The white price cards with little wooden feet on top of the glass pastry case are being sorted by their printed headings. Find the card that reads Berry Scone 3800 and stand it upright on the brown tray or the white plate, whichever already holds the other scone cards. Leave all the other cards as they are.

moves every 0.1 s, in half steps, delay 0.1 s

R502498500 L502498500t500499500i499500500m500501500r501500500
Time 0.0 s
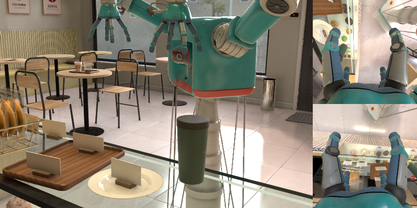C513 R457514593500600500527500404126t500427623i572500623m500572623r428500623e461472665 L516517516501600500474500597126t500573623i573500623m500427623r427500623e581478490

L502504500t500491500i491500500m500509500r509500500
L502514500t500488500i488500500m500512500r512500500e488542478
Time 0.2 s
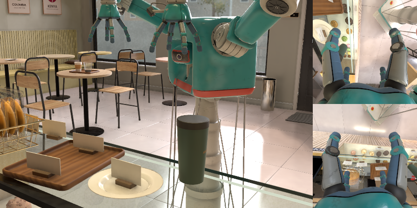C513 R457514593500600500527500404126t500427623i572500623m500572623r428500623e461472665 L516517516501600500474500597126t500572623i572500623m500428623r428500623e581478490

L497532496501500504500t500489500i489500500m500511500r511500500e480572469
L493552493503500506500t500492500i489500500m500511500r511500500e484582470
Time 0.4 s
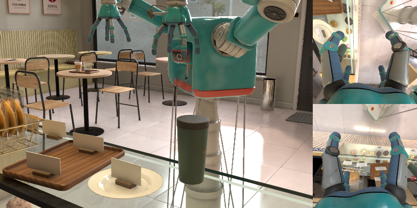C513 R457514593500600500527500404126t500427623i572500623m500572623r428500623e461472665 L516519516500600500474500597112t500563623i563500624m500437624r437500624e580482488

L483570495503498506500t500494500i489500500m500511500r511500500e493556483
L467580500503498508500t500495500i489500500m500511500r511500500
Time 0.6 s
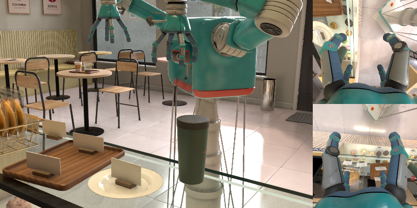C513 R457514592500600500527500404126t500427623i572500623m500572623r428500623e461472665 L514526515498600502474498597102t500558624i557500624m500443624r443500624e578492484

L454578502503498508500t500495500i489500500m500511500r511500500e477536488
L442568505503498508500t500494500i489500500m500511500r511500500e452560482
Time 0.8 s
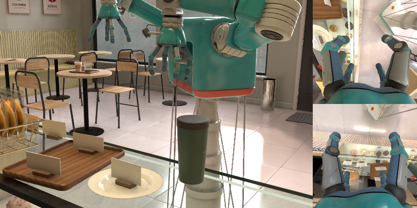C513 R457514593500600500527500404126t500427623i572500623m500572623r428500623e461472665 L510536516495600503473496596092t500555624i551500623m500449623r449500623e578495483

R500498500 L435560510503500508500t500492500i489500500m500511500r511500500
L424554516504500509500t500491500i488500500m500512500r512500500
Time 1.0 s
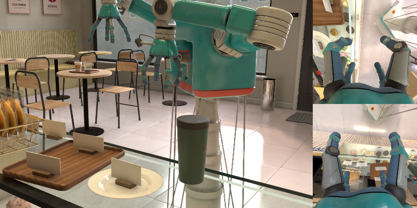C513 R457514593500600500527500404126t500427623i572500623m500572623r428500623e461472665 L503543516493600505473494596082t500552624i545500624m500455624r455500624e572501482

L416548519504498509500t500491500i488500500m500512500r512500500
L412542520504498509500t500492500i488500500m500512500r512500500
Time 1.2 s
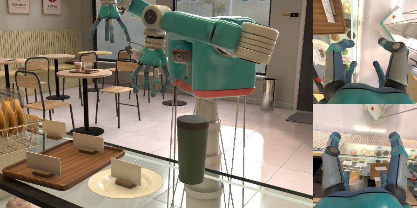C513 R457514593500600500527500404126t500427623i572500623m500572623r428500623e461472665 L494549518489599506473491596070t500546624i538500624m500462624r462500624e564510480

L408538519504500509500t500489500i494500500m500506500r506500500
L404534522504500509500t500488500i494500500m500506500r506500500
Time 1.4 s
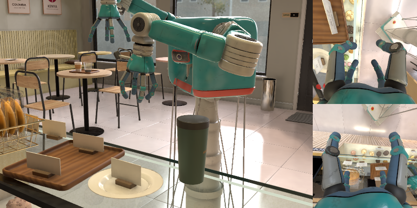C513 R457514593500600500527500404126t500427623i572500623m500572623r428500623e461472665 L484554520486599508473489596059t500541624i531500624m500469624r469500624e555517481

L405528524504498509500t500487500
L405522524504498509500t500495498i490500497m500510497r510500497
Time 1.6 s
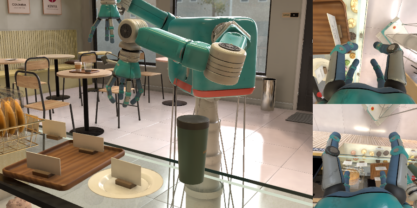C513 R457514593500600500527500404126t500427623i572500623m500572623r428500623e461472665 L473557523483598509473486595048t500533624i529500624m500471624r471500624e546523484

L405520524506498509500t500499500i498500500m500502500r502500500
L403518526506498509500t500498500
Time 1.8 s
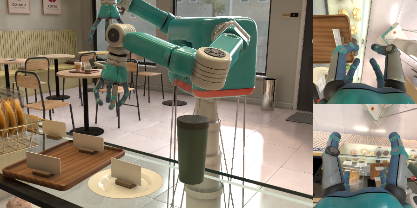C513 R457514593500600500527500404126t500427623i572500623m500572623r428500623e461472665 L463560526480597511473484595040t500529623i525500623m500475622r475500623e537527487

L403516526504500509500i503500501m500497501r497500501
L405512525504500509500
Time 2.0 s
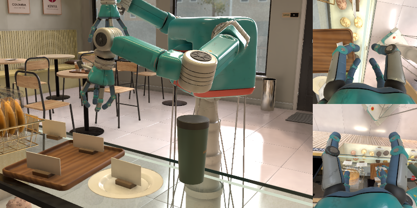C513 R457514593500600500527500404126t500427623i572500623m500572623r428500623e461472665 L451562529477597513473481594040t500528623i525500623m500475623r475500623e529529491

L405510525504498509500
L403508526504498509500
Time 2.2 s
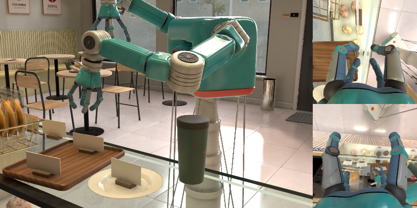C513 R457514593500600500527500404126t500427623i572500623m500572623r428500623e461472665 L441564531474596514473479594040t500527623i526500623m500474623r474500623e521530496

L407506525504500509500
L421504523504500509500
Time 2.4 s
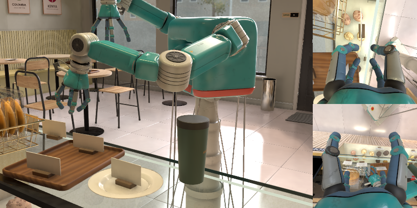C513 R457514593500600500527500404126t500427623i572500623m500572623r428500623e461472665 L429565534471594516474476594040t500527623i527500623m500473623r473500623e514530502

L438502517
L459500511501498504500
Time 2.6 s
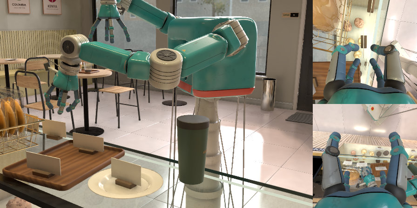C513 R457514593500600500527500404126t500427623i572500623m500572623r428500623e461472665 L421566537469593517474474593040t500527623i527500623m500473623r473500623e508530508

L477498508501498504500
hold
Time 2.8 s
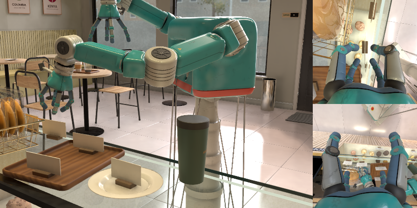C513 R457514593500600500527500404126t500427623i572500623m500572623r428500623e461472665 L417566538468593517474474593040t500527623i527500623m500473623r473500623e504529511

hold
L502496500
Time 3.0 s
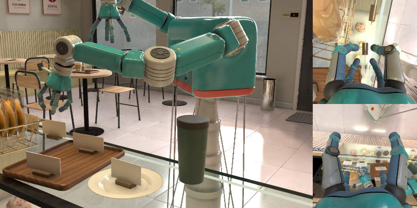C513 R457514593500600500527500404126t500427623i572500623m500572623r428500623e461472665 L416566538467593517474474593040t500527623i527500623m500473623r473500623e504529512

hold
L502500502t500498499i498500499m500502499r502500499
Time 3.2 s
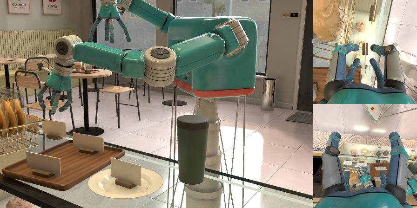C513 R457514593500600500527500404126t500427623i572500623m500572623r428500623e461472665 L416566538467593517474474593040t500527623i527500623m500473623r473500623e504529512

L502508502t500495499i493500498m500507498r507500498
L500518502500502500500t500495500i495500500m500505500r505500500
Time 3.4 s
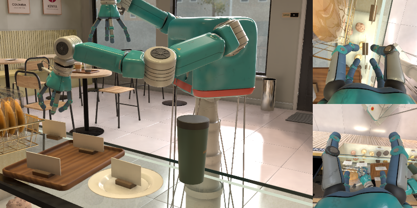C513 R457514593500600500527500404126t500427623i572500623m500572623r428500623e461472665 L416567538467593517474473593038t500526623i526500623m500474623r474500623e504529512

L500532502t500498499i497500499m500503499r503500499e501522508
L500540502500502500500t500501501i501500501m500499501r499500501e504528509
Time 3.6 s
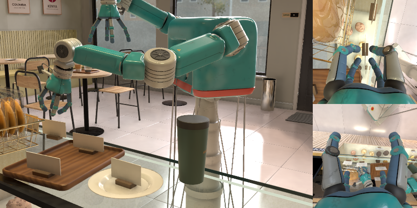C513 R457514593500600500527500404126t500427623i572500623m500572623r428500623e461472665 L416569538467593517475474593031t500522623i522500622m500478622r478500622e504530513

L502536502t500500501i500500501m500500501r500500501
L502528502t500496499i495500499m500505499r505500499
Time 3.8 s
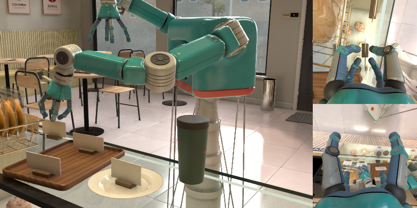C513 R457514593500600500527500404126t500427623i572500623m500572623r428500623e461472665 L416574538467593518475473593032t500523623i522500623m500478623r478500623e504533514

L502520500t500496500i496500500m500504500r504500500
L502514500t500495500i495500500m500505500r505500500
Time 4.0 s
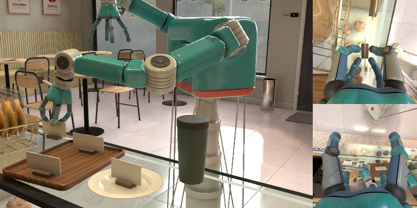C513 R457514593500600500527500404126t500427623i572500623m500572623r428500623e461472665 L416577539467593518475473593028t500521623i520500623m500480623r480500623e504534514

L502508500i497500501m500503501r503500501
Lt500496500i496500500m500504500r504500500
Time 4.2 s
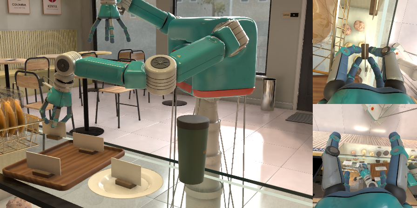C513 R457514593500600500527500404126t500427623i572500623m500572623r428500623e461472665 L416579538467593518475473593023t500518623i518500623m500482623r482500623e504535514

L502500502t500495500i495500500m500505500r505500500
L502500502t500495500i495500500m500505500r505500500
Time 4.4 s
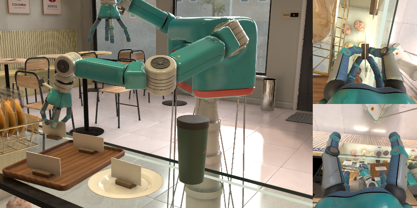C513 R457514593500600500527500404126t500427623i572500623m500572623r428500623e461472665 L416579538467593518475473593019t500516623i516500623m500484623r484500623e505536514

Lt500495500i495500500m500505500r505500500
L502498500t500495500i495500500m500505500r505500500
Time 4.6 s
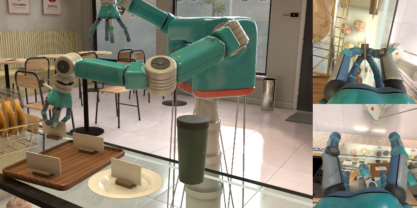C513 R457514593500600500527500404126t500427623i572500623m500572623r428500623e461472665 L416580538467593518475473593013t500513623i513500623m500487623r487500623e505536514

Lt500495500i495500500m500505500r505500500
Lt500495500i495500500m500505500r505500500
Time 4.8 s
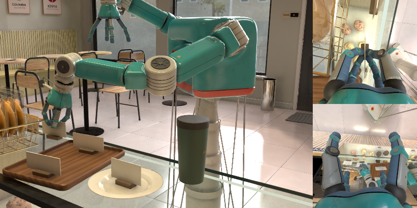C513 R457514593500600500527500404126t500427623i572500623m500572623r428500623e461472665 L416580538467593518475473593007t500510623i511500623m500489623r489500623e505536514

Li494500500m500506500r506500500
Lt500498499i497500498m500503498r503500498
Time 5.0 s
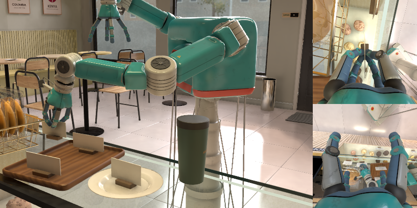C513 R457514593500600500527500404126t500427623i572500623m500572623r428500623e461472665 L416580538467593518475473593004t500509624i509500624m500491624r491500624e505536514

Lt500495497i492500495m500508495r508500495
Lt500491494i487500491m500512491r512500491
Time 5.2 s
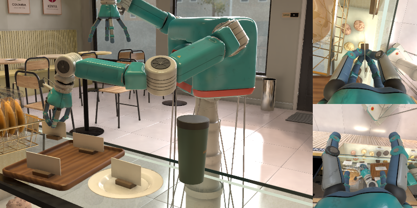C513 R457514593500600500527500404126t500427623i572500623m500572623r428500623e461472665 L416580538467593518475473593004t500509624i509500624m500491624r491500624e505536514

Lt500490494i486500492m500514492r514500492
L502496502m500513493
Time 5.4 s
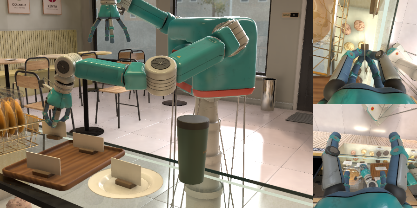C513 R457514593500600500527500404126t500427623i572500623m500572623r428500623e461472665 L416580538467593518475473593002t500507623i508500623m500492623r492500623e505536514

Lt500492495i488500493m500512493r512500493
hold
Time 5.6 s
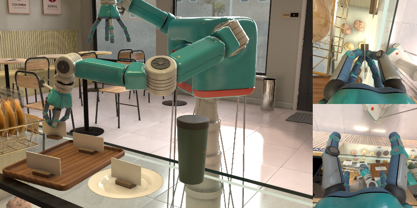C513 R457514593500600500527500404126t500427623i572500623m500572623r428500623e461472665 L416580538467593518475473593001t500507623i508500623m500492623r493500623e505536514

hold
L502486500
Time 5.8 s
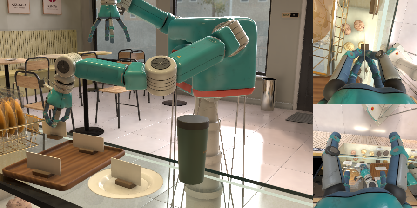C513 R457514593500600500527500404126t500427623i572500623m500572623r428500623e461472665 L416580538467593518475473593001t500507623i508500623m500492623r493500623e505536514

L504474499
L507456495
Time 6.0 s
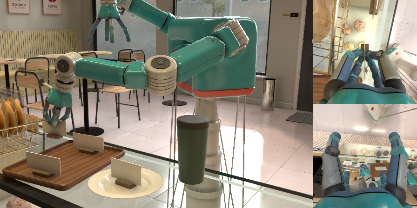C513 R457514593500600500527500404126t500427623i572500623m500572623r428500623e461472665 L416578538467593518475473593001t500507623i508500623m500493623r493500623e505535514

L512442488
L523430471
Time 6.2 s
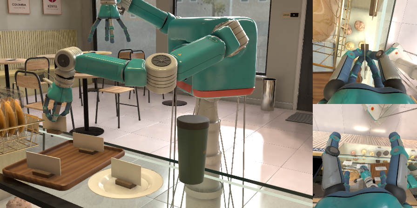C513 R457514593500600500527500404126t500427623i572500623m500572623r428500623e461472665 L417573537467593518475473593001t500507623i508500623m500493623r493500623e505534513

L536428453
L543440437500498500500
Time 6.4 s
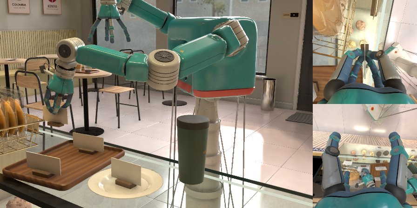C513 R457514593500600500527500404126t500427623i572500623m500572623r428500623e461472665 L420566534467593517475474593001t500507623i508500623m500493623r493500623e506531510

L548456426
L548472420
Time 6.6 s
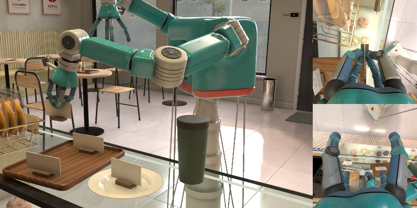C513 R457514593500600500527500404126t500427623i572500623m500572623r428500623e461472665 L425560526467593517474474593001t500507623i508500623m500493623r493500623e510528504

L548484416
L545496412e549502467
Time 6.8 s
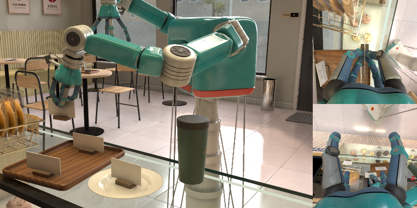C513 R457514593500600500527500404126t500427623i572500623m500572623r428500623e461472665 L430558517467593517474474593001t500507623i508500623m500493623r493500623e516526499

L543506411500498500500
L538516410
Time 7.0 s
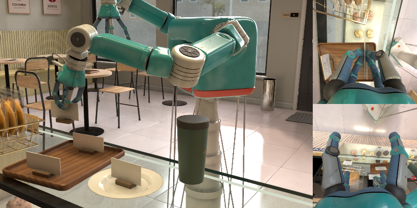C513 R457514593500600500527500404126t500427623i572500623m500572623r428500623e461472665 L434558507467593517474474593001t500507623i508500623m500493623r493500623e521526495

L533524413
L526536420
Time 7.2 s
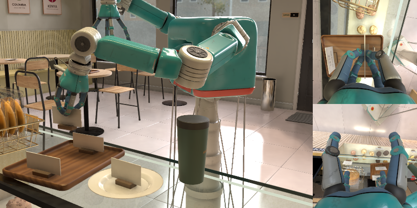C513 R457514593500600500527500404126t500427623i572500623m500572623r428500623e461472665 L438561497467593517474474593001t500507623i508500623m500493623r493500623e526526492

L522546429500498500500
L515548448
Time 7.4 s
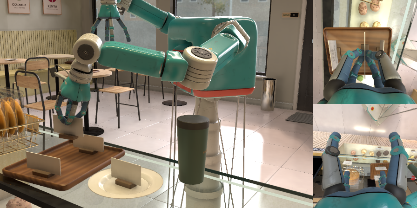C513 R457514593500600500527500404126t500427623i572500623m500572623r428500623e461472665 L440565489467593517473473593001t500507623i508500623m500493623r493500623e529527491

L511544470
L506532487
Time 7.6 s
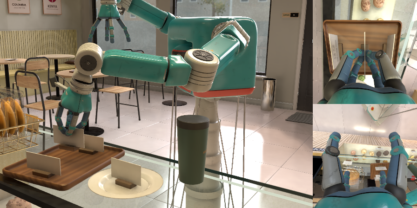C513 R457514593500600500527500404126t500427623i572500623m500572623r428500623e461472665 L442571484466593517473473592001t500507623i508500623m500493623r493500623e530529491

L503520493
L500508500
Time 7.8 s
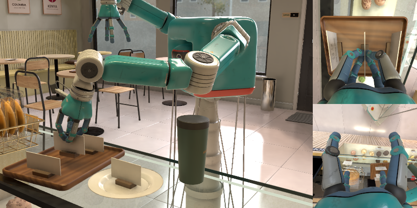C513 R457514593500600500527500404126t500427623i572500623m500572623r428500623e461472665 L442574482466593517473473592001t500507623i508500623m500493623r493500623e530530491

hold
L502498502
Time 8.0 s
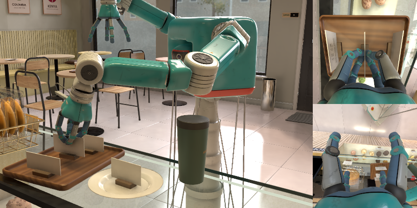C513 R457514593500600500527500404126t500427623i572500623m500572623r428500623e461472665 L442575482466593517473474592001t500507623i508500623m500493623r493500623e530531491

hold
hold
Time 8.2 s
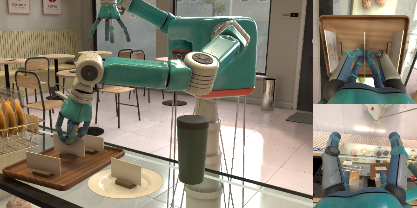C513 R457514593500600500527500404126t500427623i572500623m500572623r428500623e461472665 L442575482466593517473474593001t500507623i508500623m500493623r493500623e530531491

L500500500i488501493r512501493
L500504500i488501493r512501493
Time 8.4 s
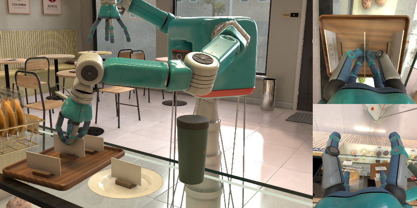C513 R457514593500600500527500404126t500427623i572500623m500572623r428500623e461472665 L442575482466593517473474592001t500507623i508500623m500493623r493500623e530531491

L502508502i488501493r512501493
L502508502i488501493r512501493
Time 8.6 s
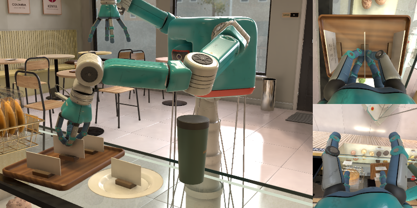C513 R457514593500600500527500404126t500427623i572500623m500572623r428500623e461472665 L442576482466593517473474592001t500507623i508500623m500493623r493500623e530531491

L502506500i488501493r512501493
L502506500i488501493r512501493
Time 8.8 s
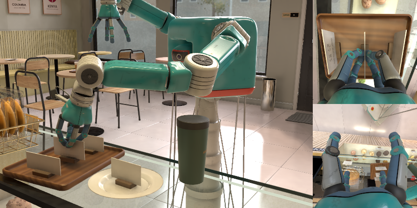C513 R457514593500600500527500404126t500427623i572500623m500572623r428500623e461472665 L442578482466593517473474592001t500507623i508500623m500493623r493500623e530532492

L502504502i488501493r512501493
L502502502i488501493r512501493
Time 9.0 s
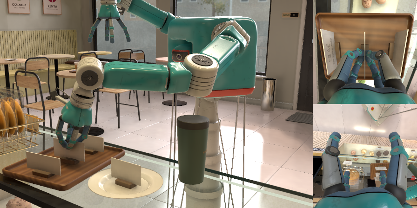C513 R457514593500600500527500404126t500427623i572500623m500572623r428500623e461472665 L442579482466593517473474592001t500507623i508500623m500493623r493500623e530532492

L502502500i488502493r512502493
L502504500i488502493r512502493
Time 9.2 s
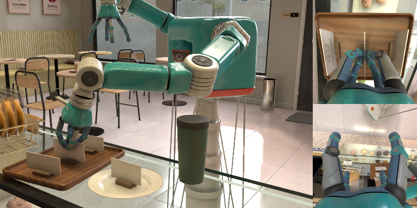C513 R457514593500600500527500404126t500427623i572500623m500572623r428500623e461472665 L442579482466593517473474592001t500507623i508500623m500493623r493500623e530532492

L502496500i488502493r512502493
Li488502493r512502493
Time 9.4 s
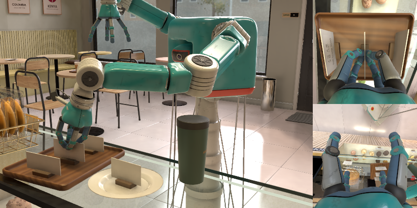C513 R457514593500600500527500404126t500427623i572500623m500572623r428500623e461472665 L442579482466593517473473592001t500507623i508500623m500493623r493500623e530532492

Li488502493r512502493
Li488502493r512502493
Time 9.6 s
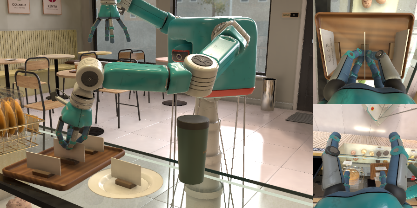C513 R457514593500600500527500404126t500427623i572500623m500572623r428500623e461472665 L442579482466593517473474592001t500507623i508500623m500493623r493500623e530532492

Li488502493r512502493
Li488502493r512502493
